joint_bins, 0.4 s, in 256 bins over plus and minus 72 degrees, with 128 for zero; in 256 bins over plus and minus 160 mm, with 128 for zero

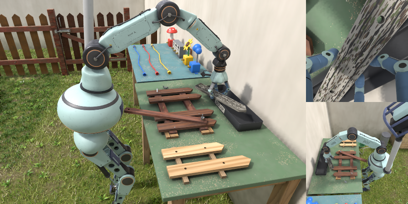R joints 2 49 74 3 44 -28, 625 -20 87, 10 3 -99, 91 40 10, 51, tips 0 -43 147, 21 19 144, -22 19 144. Torso joints 287. Base. Camera 64 -1003 673, 16 84 -51, 98 -18 0

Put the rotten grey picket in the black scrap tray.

128 149 86 126 147 164 65 128 128 128 128 128 128 128 128 128 128 128 128 128
